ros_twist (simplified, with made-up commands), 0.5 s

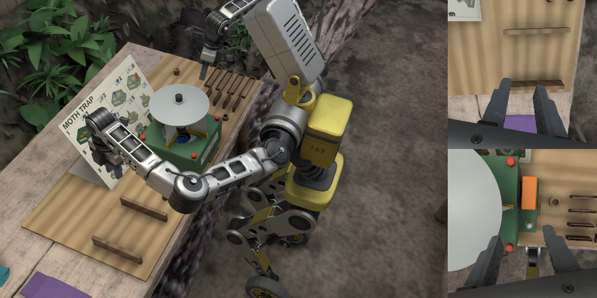R 401 -76 309, 21 6 -98, 27 -96 0, 49. L 456 420 283, 0 0 -100, -97 25 0, 29. Base. Camera -113 1003 1289, 24 -60 -76, -92 -40 3

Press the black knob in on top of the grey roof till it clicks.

right_twist: {linear: {x: -0.037, y: -0.217, z: -0.038}, angular: {x: -0.10, y: 0.34, z: 0.00}}
right_gripper: {position: 0.049}
left_twist: {linear: {x: 0.000, y: 0.000, z: 0.000}, angular: {x: 0.00, y: 0.00, z: 0.00}}
left_gripper: {position: 0.029}
cmd_vel: {linear: {x: 0.000, y: 0.000}, angular: {z: 0.000}}
